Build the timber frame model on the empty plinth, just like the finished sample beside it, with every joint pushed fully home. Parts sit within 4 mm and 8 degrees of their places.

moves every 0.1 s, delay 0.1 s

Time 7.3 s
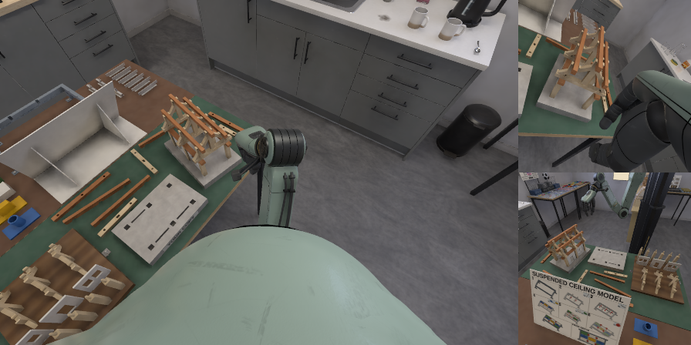C558 R493654352498600505456495590013t520533649i521579650m508553590r486549580e505664269 E502558

hold
E510497
E535490
E568480
E598470
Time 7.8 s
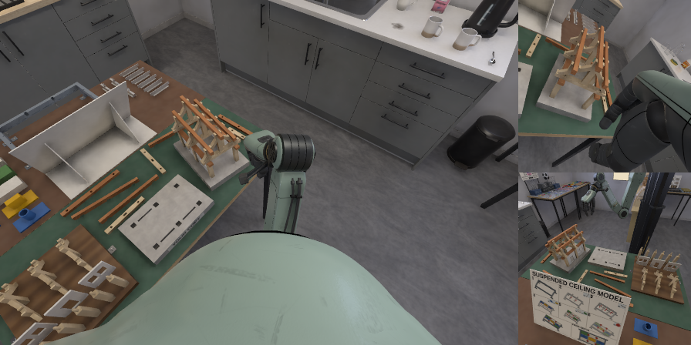C556 R509655352499600505468495595013t520533649i521579650m508553590r486549580e510664268 E510556

E615465
E615465
E598471
E566480
hold
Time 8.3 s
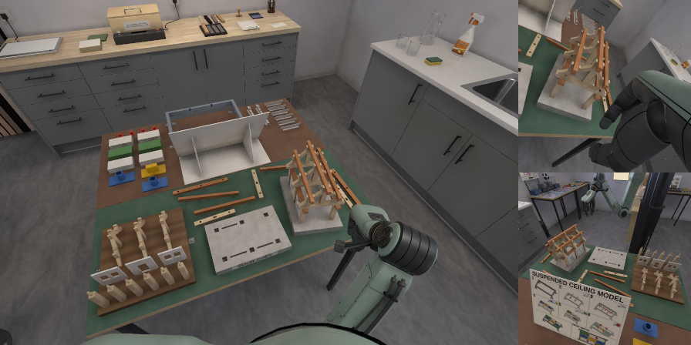C546 R571658328502600505523495597013t520533649i521579650m508553590r486549580e528668256 E542546

hold
hold
hold
hold
hold
R491502503500499500500
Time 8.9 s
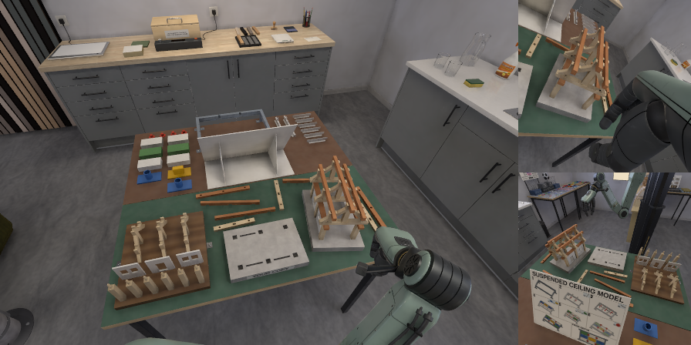C545 R576658324502600505528495596013t520533649i521579650m508553590r486549580e529668255 E544545

R480504507500498500500
R467505512500497500500
R458507516500496500500
R454508518500495500500
R453508518500495500500
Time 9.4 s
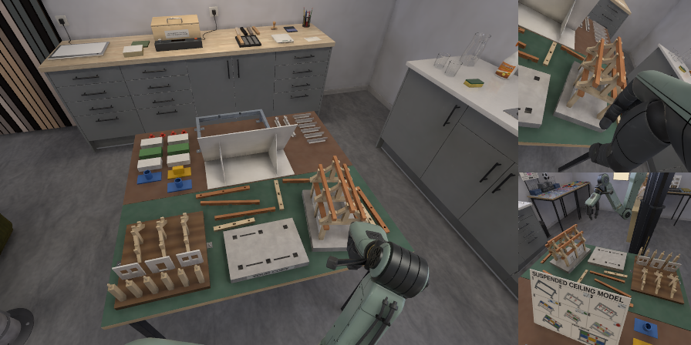C545 R557662331502600504521496598013t520533649i521579650m508553590r486549580e520670252 E544545

R453508518500495501500
R453509518500495501500
R453509517500495501500
R453509516500495501500
R452509514500494501500
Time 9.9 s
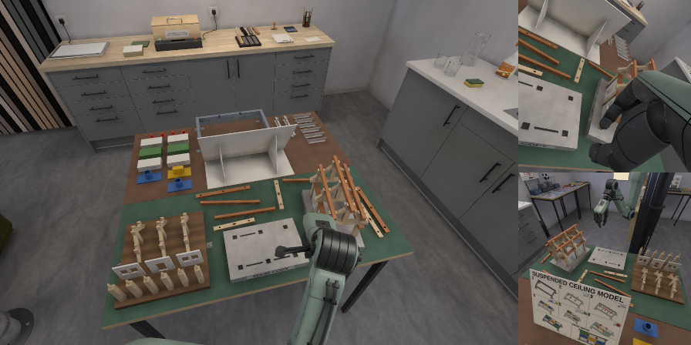C545 R530667341501600503512497599013t520533649i521579650m508553590r486549580e513670250 E544545

R452509511501494501500
R451509508501494501500
R451509505500494501500
R450510502500494501500
R451510500500494501500
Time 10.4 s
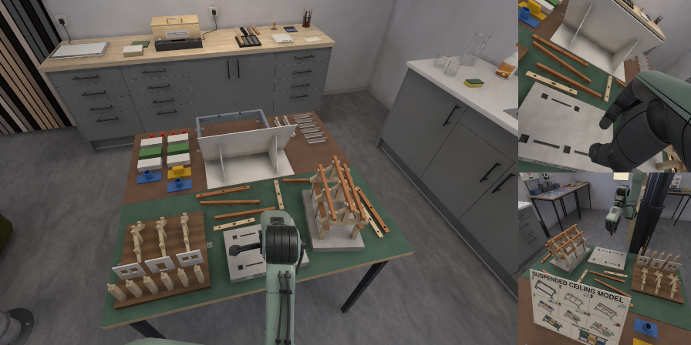C545 R503672344501600503501497600013t520533649i521579650m508553590r486549580e510671247 E544545

R451510496500494501500
R451510494500494501500
R451510491500494501500
R451510489500494501500
R452510489500494501500
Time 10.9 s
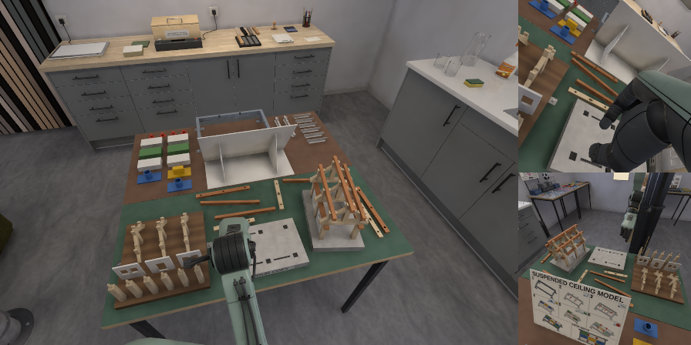C545 R475677340501600503490497599013t520533649i521579650m508553590r486549580e508671244 E544545

R454510489500494501500
R460508490499495501500
R467506492499496502500
R476505495500497502500
R485503496500498501500
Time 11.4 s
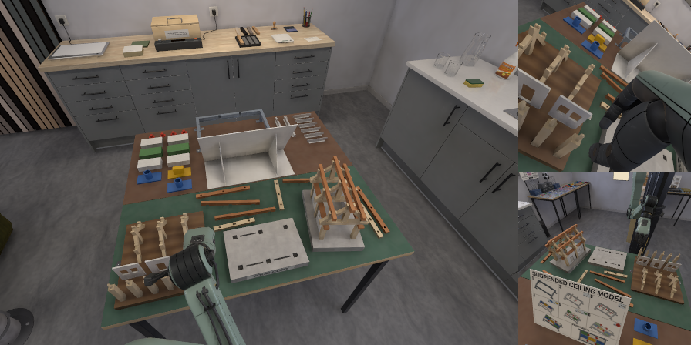C545 R455682335500600502482498598013t520533649i521579650m508553590r486549580e506671245 E544545

R494501498
hold
R500500500
R500500500
R500501500
R500508501
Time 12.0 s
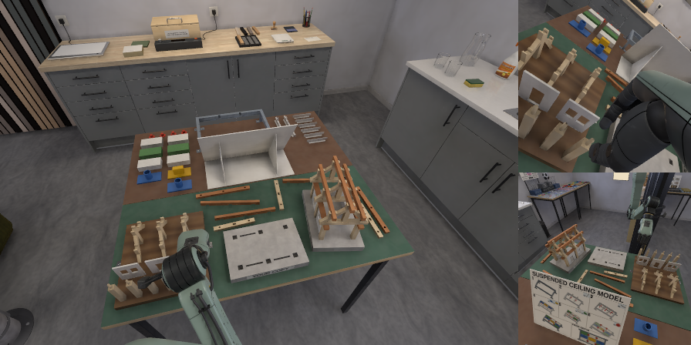C545 R453682335500600502481498598013t520533649i521579650m508553590r486549580e506671245 E544545

R500516501499500500500
R500522501
R500524500
R500521499
R500516499
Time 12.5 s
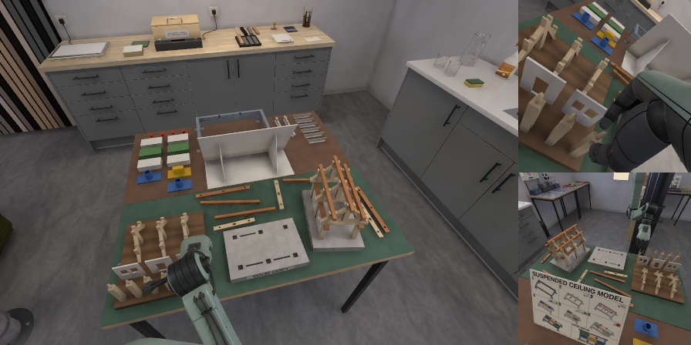C545 R453693335500600501481499598013t520533649i521579650m508553590r486549580e509671241 E544545

R500512500
R500508500
R500504500
hold
hold
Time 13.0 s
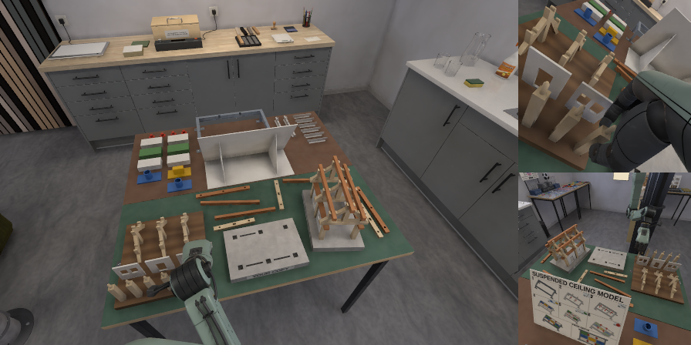C545 R453697335500600501481499598013t520534649i521578650m508553590r486549580e510671240 E544545

Rt500502500i500499500
Rt500505500i500496500
Rt500505500i500495500
Rt500505500i501495500
Rt500504500i501495500
Rt500504500i501495500
Rt500501500i500499500
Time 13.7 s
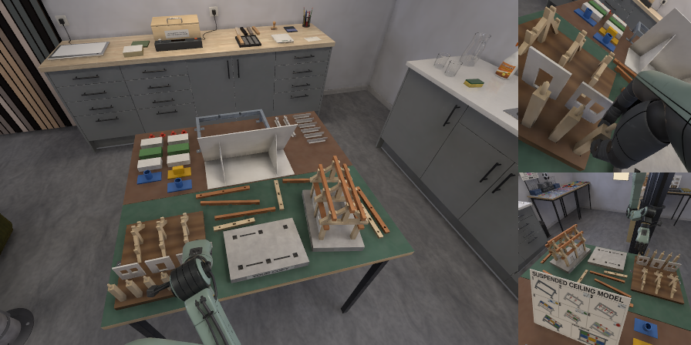C545 R453697335500600501481499598004t520540649i522572651m508553590r486549580e510671240 E544545

Rt500506498i500494498m500500498r500500499
Rt501512496i502489496m500499496r500500496
Rt501515495i502486495
R500499500m500500496r500500496
R500493500t501515495i502486495m500500496r500500497
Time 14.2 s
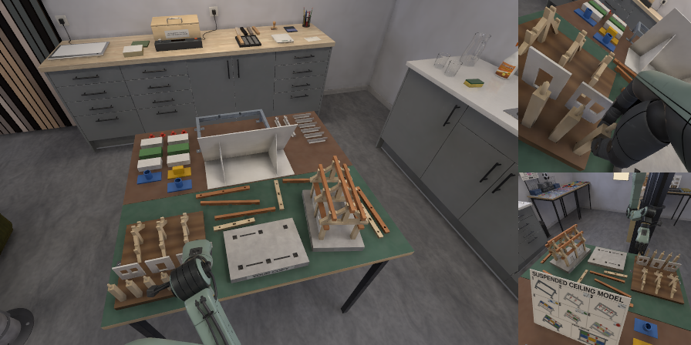C545 R453697335500600501481499598001t520541648i521571650m508552586r486549576e510671240 E544545

R501486500m500500496r500500497
R502480502m500500496r500501497
R506477504
R518477512t502514496m500500496r500501497
R531480522
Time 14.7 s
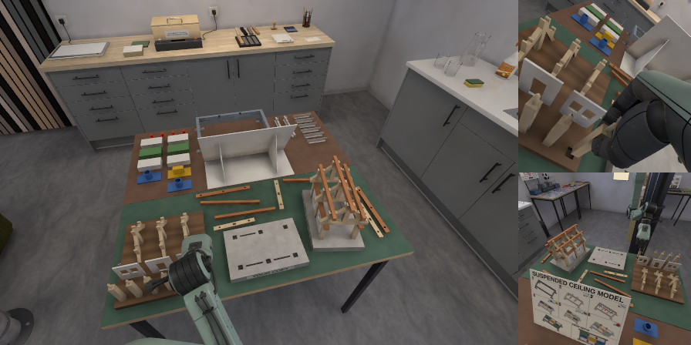C545 R457686338500600502481498598001t519541648i521571650m508552580r486550571e508671244 E544545

R539489527m500501497r500501497
R542498528
R542502529
R542504529501501500500m500501499r500501499
R542504529
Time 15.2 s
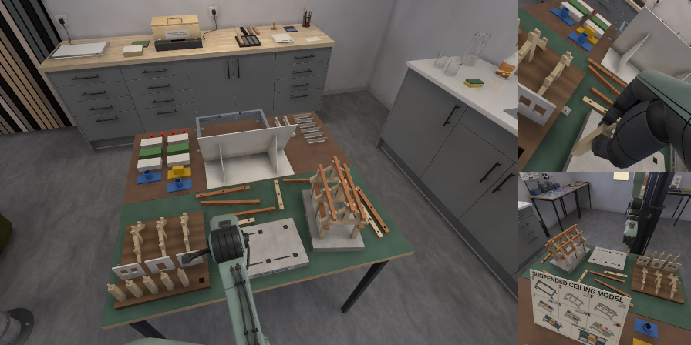C545 R479684354499600501481499598002t519541648i521571650m508554577r486551568e507670251 E544545

R542504529
R542504528
R542504528
R542504529501500499500
R542504529
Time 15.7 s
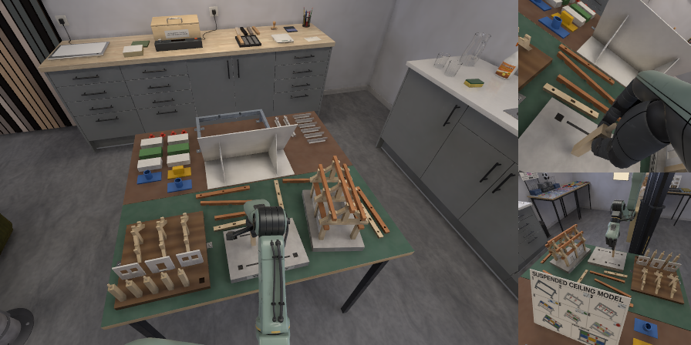C545 R500687368499600501481498598002t519541648i521571650m508554576r486552567e511668263 E544545

R542504528
R541503527
R535503524
R528502520
R520501514
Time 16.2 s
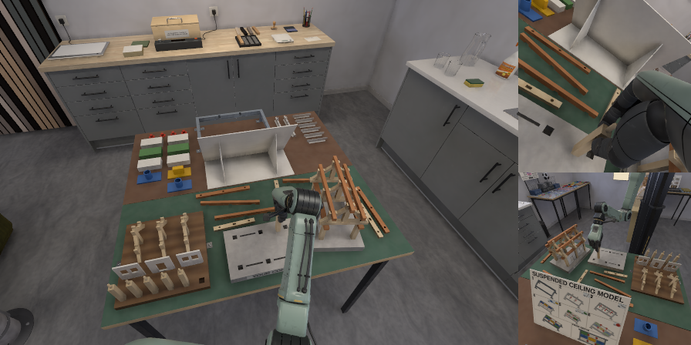C546 R523689384499600502481498598002t519541648i521571650m508554576r486552567e518664276 E544545

R512501508
R506500503
hold
hold
hold
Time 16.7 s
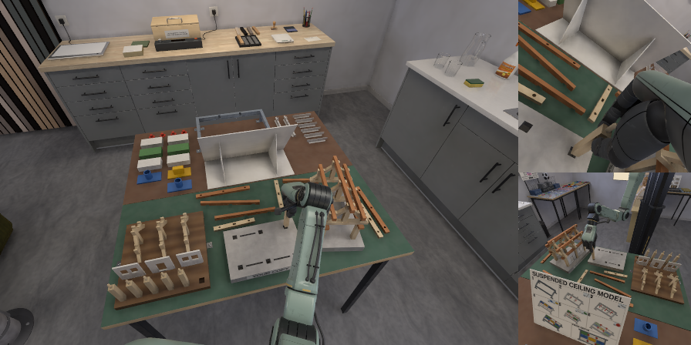C545 R527689386499600502481498598002t519541648i521571650m508554576r486552567e519663278 E544545

R499501499501501500500
R499502499501502500500
R499502498501502500500
R500501498501502501500
R500502498501502501500
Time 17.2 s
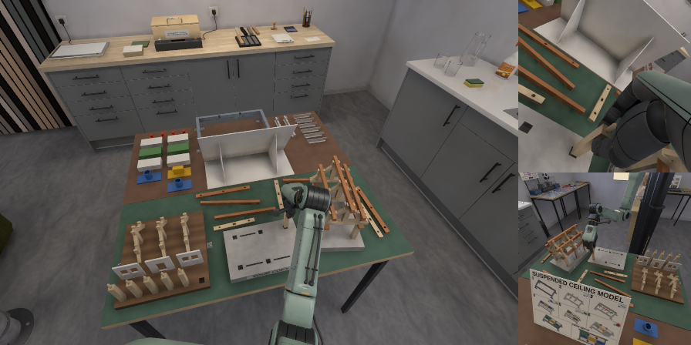C545 R526690386499600504484496599002t519541648i521571650m508554576r486552567e519664276 E544545

R500503499500502500500
R500504500500501500500
R501504501
R501505501
R500506500
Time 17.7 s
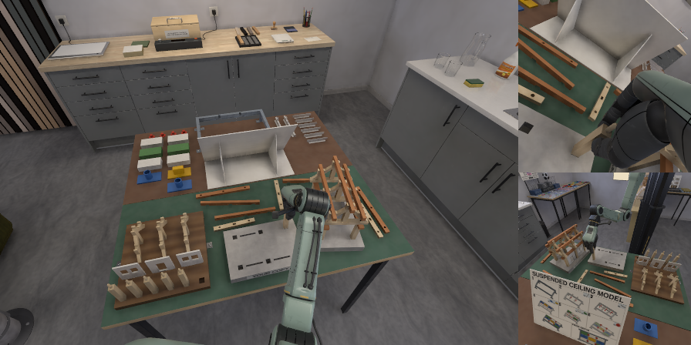C545 R527692386499600504486496599002t519541648i521571650m508554576r486552567e519664275 E544545

R500508500
R500509500
R500507500t503515495
R500505500
R500503500
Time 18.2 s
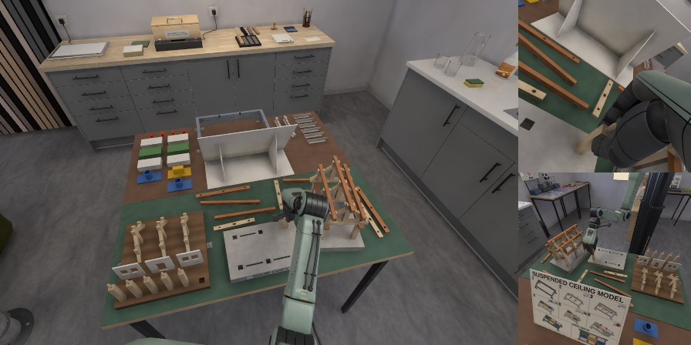C545 R527696386499600504486496599002t520541648i521571650m508554576r486552567e518664274 E544545

hold
hold
Rt501507498i501493498
Rt500499500i500499500
Ri500501500
hold
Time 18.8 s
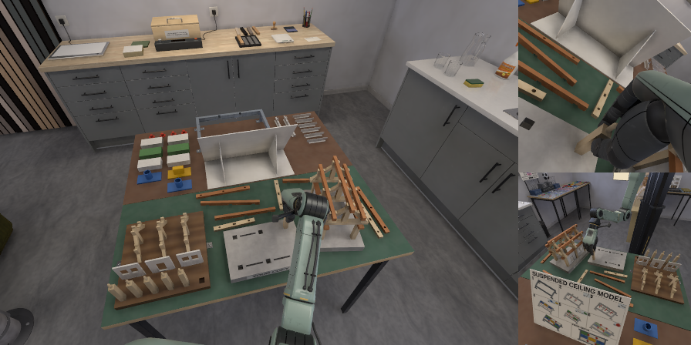C545 R527696386499600504486496599005t519540648i521572650m508554576r486552567e518664274 E544545

Rt501500500i500501500
Rt500499500i500501500
Rt500495500i499505500m500500501r500500501
Rt500493500i499506500m500501504r500498506
Rt500495500m500498508r500497508
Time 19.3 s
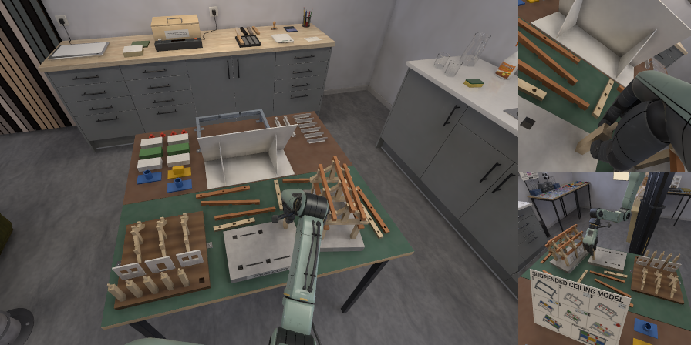C545 R527696386499600504486496599012t520535648i521577650m508554578r486551569e518664274 E544545

Rm500496507r500497508
R500495500m500499507r500499506
R500486500m500501505r500500504
R496477497
R487470492m499500502r500500501
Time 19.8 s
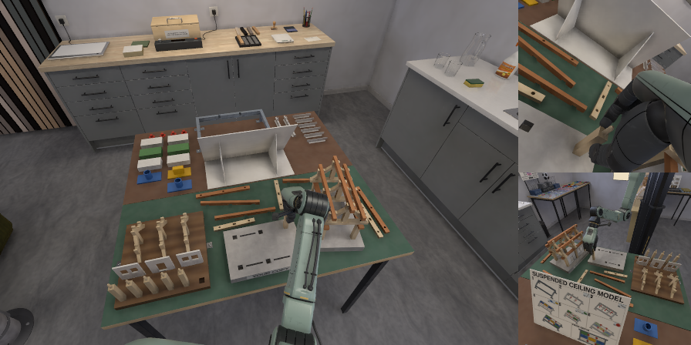C546 R525689385499600504486495599014t519533648i520579650m508553588r486548579e518664275 E544545

R476472485
R465480478m500500501
R459489474
R457495473
R456498473
